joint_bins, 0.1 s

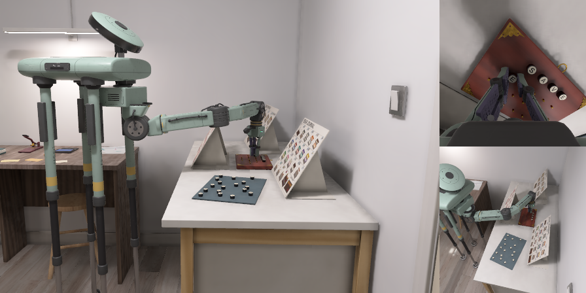R joints -17 97 -92 60 97 -92 22, 672 480 46, 0 0 -100, 82 -58 0, 16. Torso joints 610. Base. Camera 1022 -1515 462, -26 95 -19, 96 27 1

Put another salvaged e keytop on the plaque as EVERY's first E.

128 128 128 128 128 128 128 67 128 128 128 128
